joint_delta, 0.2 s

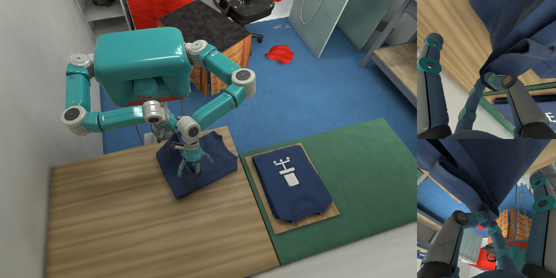R joints 93 18 -68 91 -77 74 73, 342 113 209, -20 35 -92, -95 -31 8, 0, tips 0 -7 122, 75 0 122, 0 5 126, -75 0 122. L joints 94 51 -81 96 -100 77 -97, 562 174 210, 38 3 -92, -89 -27 -37, 0, tips 0 5 123, 76 0 122, 0 -8 126, -75 0 122. Torso joints 413. Base. Camera 956 158 1132, -50 9 -86, 17 99 0

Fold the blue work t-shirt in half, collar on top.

R503484496490495494505500t500529475i500500500m500454448r500500500 L493517499516497496499501t500467471i500500500m500545448r500500499 B500500500
